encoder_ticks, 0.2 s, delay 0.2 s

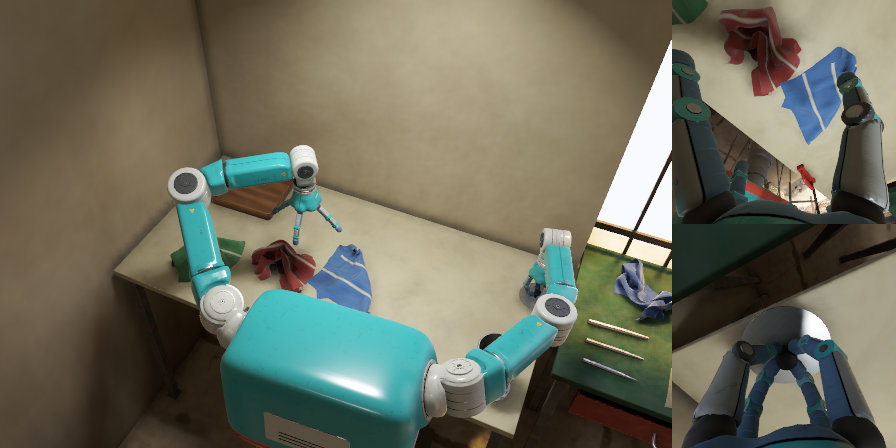R joints 75 50 -66 45 -95 86 83, 611 -424 27, -1 -2 -100, -28 96 -1, 15, tips 0 -12 123, 15 0 122, 0 17 123, -13 0 122. L joints 106 67 -78 104 -68 93 59, 449 229 238, 0 0 -100, 100 -2 0, 126, tips 0 73 123, 96 0 109, 0 -73 123, -96 0 109. Torso joints 333. Base. Camera -667 -269 1460, 66 24 -71, 35 -94 0
2901,2620,1299,2560,970,3022,2996,15,0,-12,123,15,0,122,0,17,123,-13,0,122,3252,2807,1159,3226,1271,3109,2717,126,0,73,123,96,0,109,0,-73,123,-96,0,109,333,0,0,2048

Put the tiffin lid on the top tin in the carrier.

2928,2681,1313,2664,987,3074,3049,0,0,8,110,-15,1,101,2,-14,102,14,1,103,3252,2807,1159,3227,1271,3109,2718,126,0,73,123,96,0,109,0,-72,123,-96,0,108,333,0,0,2048
